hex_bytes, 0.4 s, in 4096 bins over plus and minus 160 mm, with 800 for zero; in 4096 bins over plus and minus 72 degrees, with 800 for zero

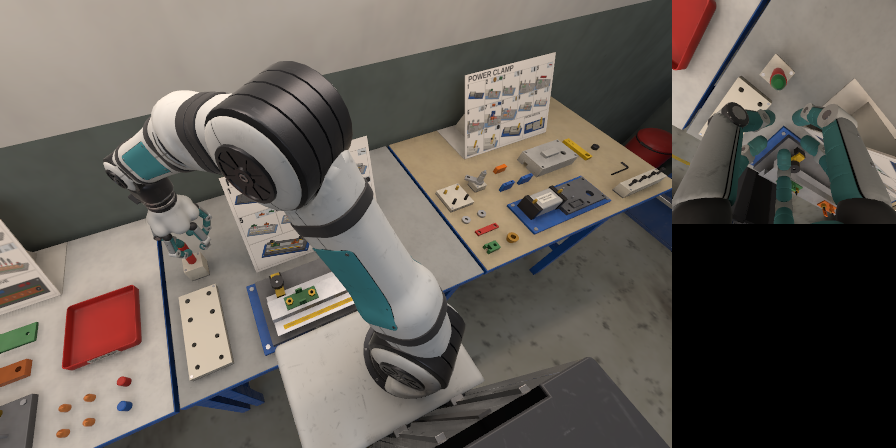R -353 624 379, 1 100 -1, 98 -1 20, 44, tips 0 -30 147, 28 -9 146, 18 24 146, -18 24 146, -29 -9 147. Base. Head -23 55. Camera 818, 0 82 57, 100 0 0

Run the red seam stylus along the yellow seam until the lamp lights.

9345BE80B800800800B8D800800800800800800800800800800800800800800800800800800800800
